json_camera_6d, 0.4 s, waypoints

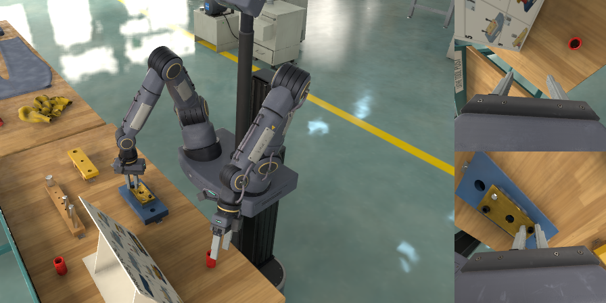R -371 134 1556, -2 81 58, -100 -4 3, 18. L -20 288 1158, -18 96 21, 40 -12 91, 70. Base. Camera 1087, 2 -81 -58
{"right": {"position": [-0.371, 0.134, 1.556], "rotation": [-0.046, 0.580, -0.813, -0.999, -0.041, 0.027], "gripper": 0.018}, "left": {"position": [-0.020, 0.288, 1.158], "rotation": [-0.897, -0.249, 0.366, 0.404, -0.120, 0.907], "gripper": 0.070}, "base": [0.000, 0.000, 0.000]}

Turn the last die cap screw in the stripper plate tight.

{"right": {"position": [-0.372, 0.134, 1.556], "rotation": [0.747, 0.399, -0.532, -0.664, 0.423, -0.616], "gripper": 0.018}, "left": {"position": [-0.020, 0.288, 1.158], "rotation": [-0.897, -0.248, 0.367, 0.404, -0.119, 0.907], "gripper": 0.070}, "base": [0.000, 0.000, 0.000]}
